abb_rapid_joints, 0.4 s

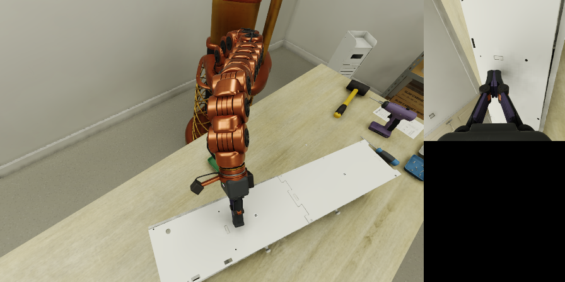R joints -26 25 18 -1 12 24 -123, 901 51 934, 60 24 -77, -72 -28 -64, 0. Torso joints 469. Camera 1049 -35 1475, -59 -1 -81, -10 99 6
MoveAbsJ [-25.8,24.6,17.8,-1.0,11.7,24.4,-122.9], vmax, fine, tool0;
g_MoveTo 0.0;
Set_torso [469.0];

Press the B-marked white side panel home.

MoveAbsJ [-25.5,24.8,17.9,-0.7,12.5,23.8,-123.6], vmax, fine, tool0;
g_MoveTo 0.7;
